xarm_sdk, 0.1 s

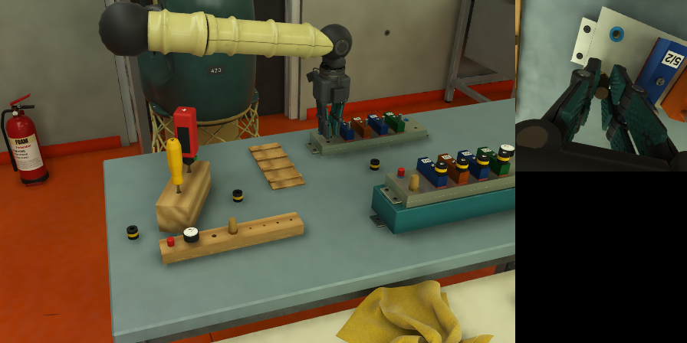R 584 210 70, -1 0 -100, -3 100 0, 13. Base. Camera 1681 -320 677, -82 25 -52, 30 95 -2
arm.set_servo_cartesian([583.8, 210.3, 70.0, 179.9, -0.3, -178.6])
arm.set_gripper_position(100)
base.move(0.0, 0.0, 0.0)

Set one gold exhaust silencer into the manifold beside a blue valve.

arm.set_servo_cartesian([584.2, 210.3, 60.7, 179.9, -0.3, -178.6])
arm.set_gripper_position(0)
